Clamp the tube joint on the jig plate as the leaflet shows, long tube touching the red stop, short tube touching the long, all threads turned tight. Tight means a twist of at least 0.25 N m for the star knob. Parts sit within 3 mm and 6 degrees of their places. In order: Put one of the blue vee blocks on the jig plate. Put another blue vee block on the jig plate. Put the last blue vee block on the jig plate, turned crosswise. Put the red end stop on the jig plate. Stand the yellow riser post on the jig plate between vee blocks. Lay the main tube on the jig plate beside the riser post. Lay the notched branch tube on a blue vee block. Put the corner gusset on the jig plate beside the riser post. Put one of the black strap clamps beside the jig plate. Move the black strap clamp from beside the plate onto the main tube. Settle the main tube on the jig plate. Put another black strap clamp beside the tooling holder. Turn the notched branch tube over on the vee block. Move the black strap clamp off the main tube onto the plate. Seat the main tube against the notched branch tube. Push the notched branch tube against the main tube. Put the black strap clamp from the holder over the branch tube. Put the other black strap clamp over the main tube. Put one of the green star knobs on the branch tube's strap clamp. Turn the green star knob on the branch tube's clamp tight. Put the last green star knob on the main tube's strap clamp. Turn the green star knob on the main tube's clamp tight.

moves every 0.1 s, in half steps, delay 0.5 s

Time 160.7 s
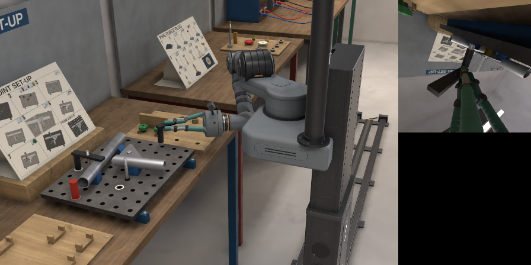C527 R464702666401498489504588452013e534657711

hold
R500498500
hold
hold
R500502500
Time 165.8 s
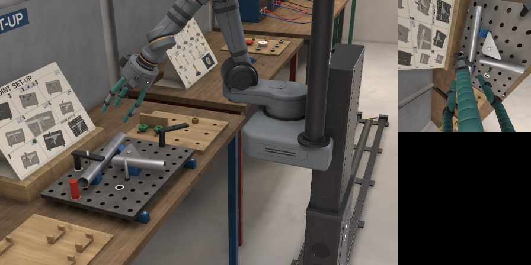C527 R430669621448585513572534560072e512567619

R546576463530534467500
R540570477526528476500
R530560493519518484500
R517544507510510493500
R506528512
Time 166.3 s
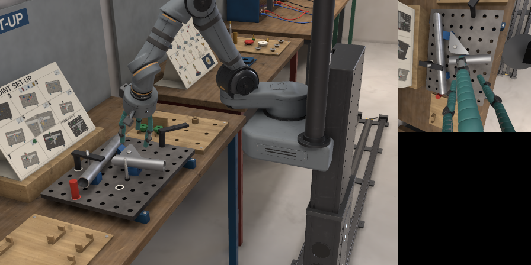C527 R446687606488589543592494539072e491577593

R503512510498500501500
hold
hold
hold
R498500501
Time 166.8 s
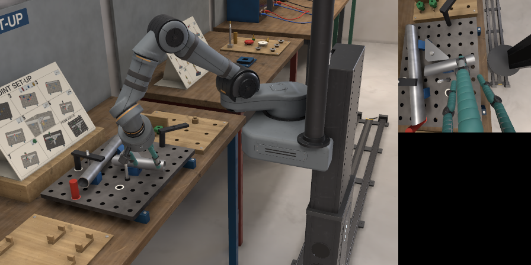C527 R453701605508582557595476522072e477592579

hold
hold
hold
R501512506500498500500
R504526516
R506536524
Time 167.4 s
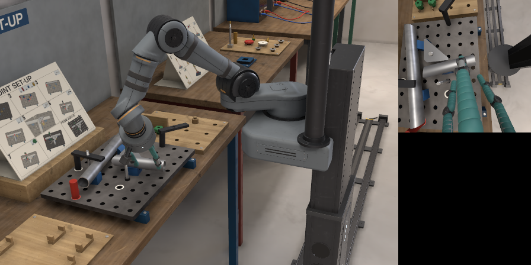C527 R453701605507583556594476523072e477591580

R505540527501498497500
R504538525
R504532521
R504522516
R502516512
